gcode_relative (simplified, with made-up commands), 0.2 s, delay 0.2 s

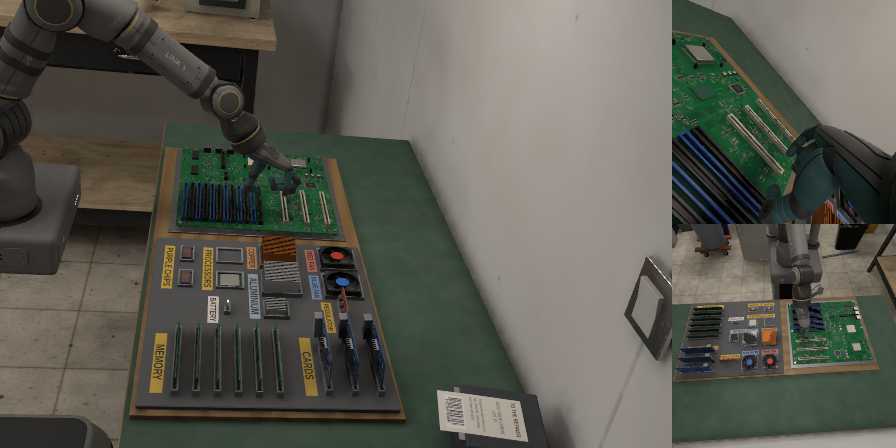R 545 28 67, -1 -1 -100, 100 1 -1, 26, tips 13 12 90, 13 67 91, 5 36 62. Base. Camera 411 -1321 798, 17 85 -49, 98 -12 13

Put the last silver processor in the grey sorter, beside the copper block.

G91 G1 X14.5 Y43.1 Z-1.9 A0.2 B0.0 C-0.3 S26.1
